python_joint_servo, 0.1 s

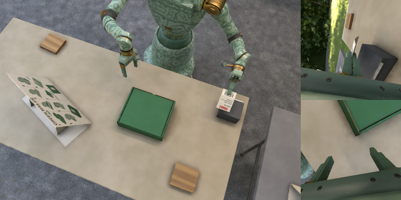R joints 83 15 -55 86 99 -118 14, 618 -36 881, 24 23 -94, 97 -14 21, 91. L joints 0 33 42 123 70 -65 -79, 502 521 898, 93 9 -35, -34 -4 -94, 0. Torso joints 195. Base. Camera 1245 391 2140, -37 -17 -91, -45 89 1
right.servo_j([1.446, 0.257, -0.965, 1.493, 1.722, -2.059, 0.238])
right.gripper.move(0.091)
left.servo_j([-0.001, 0.577, 0.737, 2.141, 1.213, -1.133, -1.382])
left.gripper.move(0.000)
torso.move(0.195)
base.move(0.000, 0.000, 0.000)

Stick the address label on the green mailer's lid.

right.servo_j([1.438, 0.238, -0.938, 1.443, 1.687, -2.000, 0.311])
right.gripper.move(0.074)
left.servo_j([0.112, 0.530, 0.575, 2.198, 1.035, -1.193, -1.248])
